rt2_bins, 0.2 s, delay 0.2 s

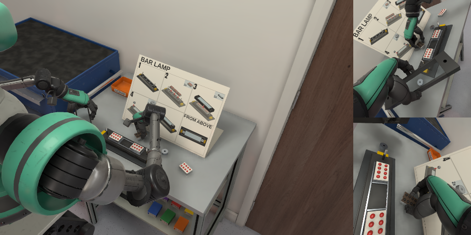R 510 -11 26, 0 -1 -100, 47 88 -1, 14, tips 15 26 124, 15 66 125, 6 45 63, -10 43 56, -22 42 51. L 389 178 110, 0 0 -100, -78 63 -1, 47, tips 16 -16 124, 24 -78 125, 7 -78 125, -10 -43 56, -22 -42 51. Base. Camera -199 -571 939, 65 36 -67, 52 -85 5

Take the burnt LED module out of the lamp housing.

0 128 128 128 128 128 128 255 128 128 128 128 128 128 128 128 128 128 128 128 128 128 128 128 128 128 128 128 128 168 127 128 128 128 128 128 128 128 128 128 128 128 128 128 128 128 128 128
